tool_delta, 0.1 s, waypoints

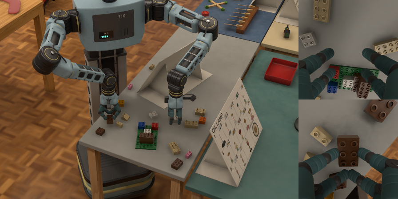R -175 1387 1671, 0 100 0, -100 0 -8, 25, tips 19 -20 130, 19 21 131, -19 5 125, -19 -5 126. L 129 1326 1579, -1 100 0, 5 0 -100, 42, tips 19 29 131, 19 -29 131, -19 -29 131, -19 29 131. Base. Camera 1429, 1 61 79, 100 -1 0

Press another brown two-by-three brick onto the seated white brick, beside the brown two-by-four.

R530445480500501498485t500525488i500462479m500481487r500519488 L556479493500501491501t500500500i500500500m500500500r500500500 B501501500
